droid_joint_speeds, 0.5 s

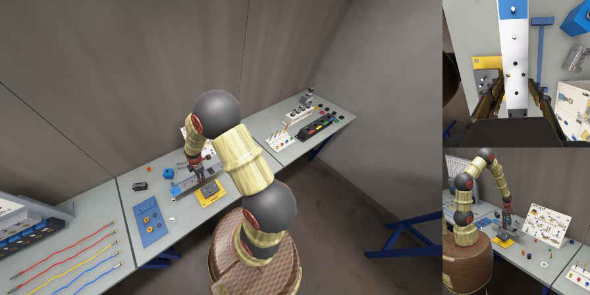R joints -3 9 38 108 0 24 -88, 482 26 974, 2 0 -100, 100 1 2, 55. Torso joints 335. Base. Camera 41 150 1820, 52 -35 -78, -55 -84 0

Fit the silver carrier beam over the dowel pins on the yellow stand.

[0.17, -0.30, 0.08, 0.36, 0.00, -0.14, -0.17, 0.66, 0.000, 0.000, 0.000, 0.000]
